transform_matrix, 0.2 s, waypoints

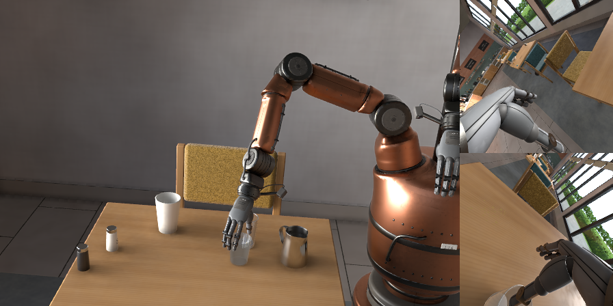R 434 -500 110, -1 0 -100, 98 -19 -1, 81, tips 13 -10 103, 18 89 104, 3 90 105, -11 90 102. L 505 -33 411, 0 0 -100, -100 0 0, 81, tips 13 10 103, 18 -89 104, 3 -89 105, -11 -90 102. Camera 1767 -134 952, -88 -27 -39, -32 95 5
right matrix: 0.187 0.982 -0.006 0.434 0.982 -0.187 0.003 -0.500 0.001 -0.007 -1.000 0.110; gripper: 0.081; thumb: 0.013 -0.010 0.103; index: 0.018 0.089 0.104; middle: 0.003 0.090 0.105; ring: -0.011 0.090 0.102
left matrix: -0.001 -1.000 0.000 0.505 -1.000 0.001 0.001 -0.033 -0.001 0.000 -1.000 0.411; gripper: 0.081; thumb: 0.013 0.010 0.103; index: 0.018 -0.089 0.104; middle: 0.003 -0.089 0.105; ring: -0.011 -0.090 0.102

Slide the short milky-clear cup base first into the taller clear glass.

right matrix: 0.189 0.982 -0.007 0.421 0.982 -0.189 0.003 -0.506 0.002 -0.007 -1.000 0.111
left matrix: 0.000 -1.000 0.000 0.505 -1.000 0.000 0.001 -0.032 -0.001 0.000 -1.000 0.411
